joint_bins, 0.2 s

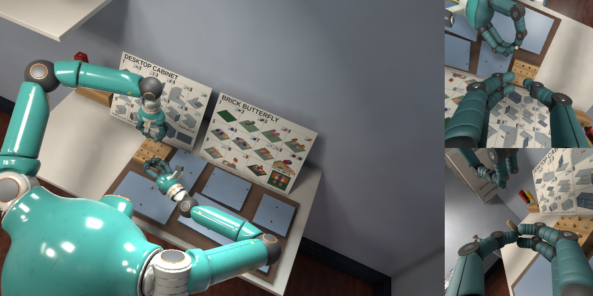R joints 62 56 -78 125 -59 -23 -112, 408 51 185, 43 90 0, 71 -33 -62, 0, tips 0 -9 129, 12 7 131, -12 4 130. L joints 124 49 -93 95 -64 82 172, 458 66 270, 0 0 -100, -27 96 0, 13, tips 0 16 146, 12 -14 146, -12 -14 147. Torso joints 469. Base. Camera -193 -351 1284, 58 14 -80, 41 -90 13

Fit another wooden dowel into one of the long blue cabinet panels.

128 128 128 128 128 128 128 0 128 128 128 128 128 128 128 128 128 133 127 121 133 131 121 130 25 128 128 128 128 128 128 128 128 128 128 128 128 128
